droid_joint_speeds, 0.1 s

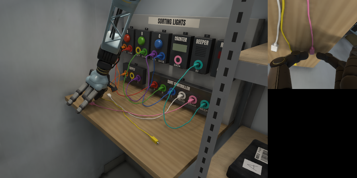R joints 25 76 46 108 -58 31 -147, 590 219 28, -17 34 -92, -94 -34 5, 22, tips 0 -24 158, 30 125 157, 0 22 160, -30 125 157. Torso joints 738. Camera 255 -535 447, 57 71 -40, 79 -62 3

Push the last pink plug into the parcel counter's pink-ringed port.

[0.01, 0.15, 0.03, -0.13, -0.01, 0.13, -0.25, 0.85, 0.000, 0.000, 0.000, 0.000, 0.000, 0.000, 0.000, 0.000, 0.000, 0.000, 0.000, 0.000, -0.001]
